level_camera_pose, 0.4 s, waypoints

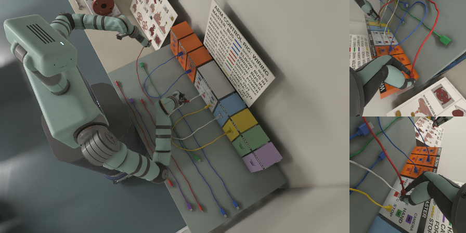R 61 1110 461, 69 72 -1, -8 10 99, 2, tips 12 28 105, 13 48 106, 5 38 53. L -144 1110 821, 30 79 53, -70 -19 69, 2, tips 13 -29 104, 14 -50 106, 5 -38 53. Base. Camera 2058, 1 95 32, 100 -1 0
R515778365569572499492510599002t500500500i500500500m500500500 L464778455530579553430481569002t500500500i500500500m500500500 B500500500

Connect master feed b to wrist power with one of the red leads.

R520793385565569533454501589000t501513496i502486495 L484793449561572532458496591000t501491497i501510497
